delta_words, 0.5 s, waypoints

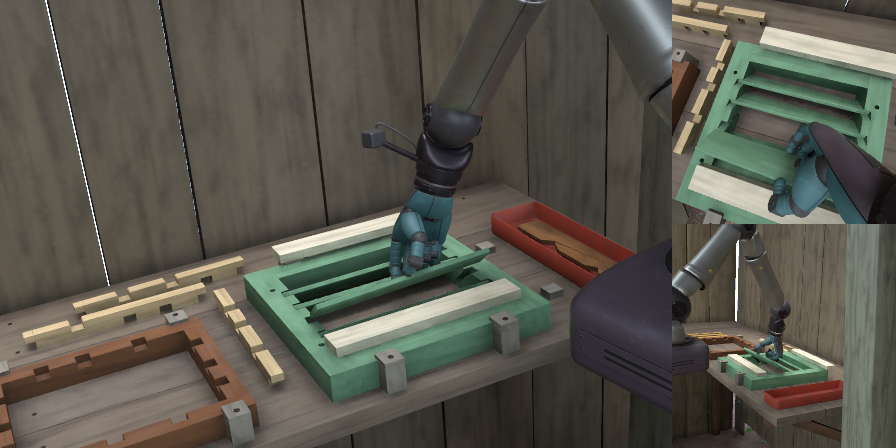R 34 612 1175, -20 69 -69, -27 64 72, 24, tips 16 20 107, 17 74 108, 6 44 67, -10 42 60, -21 40 54. Base. Camera 680, -4 40 92, 99 10 0

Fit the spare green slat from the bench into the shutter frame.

R left 4 down 12 away 7 tipaway 1 cw 1 tipleft 1 close 15t500503499i501495499m500500500r500500499l501500500 B500500500
